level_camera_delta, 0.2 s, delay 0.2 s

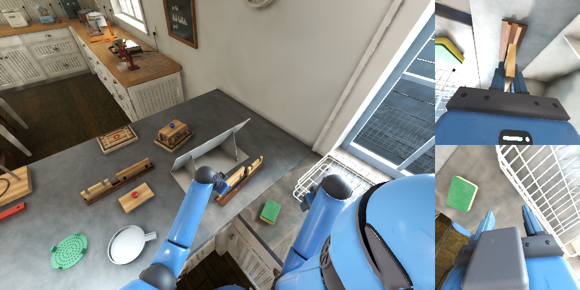R 372 683 323, 12 97 20, 98 -16 15, 61. L 32 721 428, 33 88 34, -71 -1 70, 16. Base. Head -19 46. Camera 827, 0 72 69, 100 0 0

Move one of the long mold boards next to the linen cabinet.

R473464522512516502488 L431488448499490500484 B500500500
